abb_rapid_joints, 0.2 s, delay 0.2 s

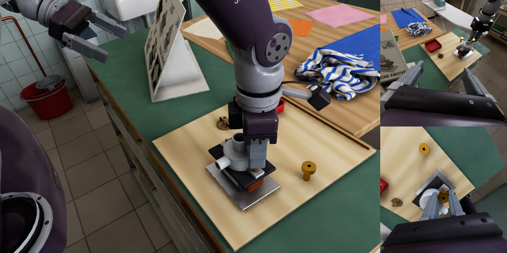R joints 12 31 13 103 0 34 -149, 444 -272 1006, -1 1 -100, -69 -73 0, 26. L joints 15 -6 25 136 97 49 25, 389 103 1147, 54 -63 -56, -80 -60 -8, 94. Torso joints 783. Base. Camera 166 -499 1393, 42 64 -65, 76 -63 -14
T_ROB_R: MoveAbsJ [12.4,30.5,12.6,103.0,0.4,34.2,-149.2], vmax, fine, tool0;
T_ROB_R: g_MoveTo 26.0;
T_ROB_L: MoveAbsJ [14.9,-5.8,25.1,135.6,96.6,49.1,24.6], vmax, fine, tool0;
T_ROB_L: g_MoveTo 94.0;
Set_torso [782.9];
Set_base [0.0,0.0,0.0];

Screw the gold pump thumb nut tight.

T_ROB_R: MoveAbsJ [12.5,30.4,13.2,102.4,0.5,34.6,-97.0], vmax, fine, tool0;
T_ROB_R: g_MoveTo 0.4;
T_ROB_L: MoveAbsJ [14.8,-5.7,25.1,135.6,96.6,49.1,24.6], vmax, fine, tool0;
Set_base [0.1,0.0,0.0];
